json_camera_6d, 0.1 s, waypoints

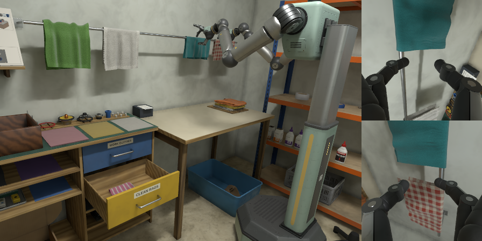R 316 -643 1951, -63 16 76, -21 -98 3, 41, tips 0 -30 145, 23 103 129, 0 29 147, -23 103 129. L 134 -605 1795, -63 16 76, 22 98 -3, 41, tips 0 30 145, 23 -103 129, 0 -29 147, -23 -102 129. Base. Camera 1286, 6 -96 -29
{"right": {"position": [0.316, -0.643, 1.951], "rotation": [-0.750, 0.142, -0.647, -0.210, -0.977, 0.029], "gripper": 0.041, "thumb": [0.000, -0.030, 0.145], "index": [0.023, 0.103, 0.129], "middle": [0.000, 0.029, 0.147], "ring": [-0.023, 0.103, 0.129]}, "left": {"position": [0.134, -0.605, 1.795], "rotation": [0.743, -0.146, 0.653, 0.218, 0.975, -0.030], "gripper": 0.041, "thumb": [0.000, 0.030, 0.145], "index": [0.023, -0.103, 0.129], "middle": [0.000, -0.029, 0.147], "ring": [-0.023, -0.102, 0.129]}, "base": [0.000, 0.000, 0.000]}

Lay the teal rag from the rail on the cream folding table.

{"right": {"position": [0.292, -0.700, 1.961], "rotation": [-0.745, 0.138, -0.653, -0.267, -0.958, 0.102], "gripper": 0.041, "thumb": [0.000, -0.029, 0.145], "index": [0.023, 0.103, 0.129], "middle": [0.000, 0.028, 0.147], "ring": [-0.023, 0.103, 0.128]}, "left": {"position": [0.113, -0.664, 1.807], "rotation": [0.743, -0.145, 0.653, 0.273, 0.957, -0.099], "gripper": 0.041, "thumb": [0.000, 0.031, 0.145], "index": [0.023, -0.103, 0.129], "middle": [0.000, -0.028, 0.147], "ring": [-0.023, -0.102, 0.129]}, "base": [0.001, 0.000, 0.000]}
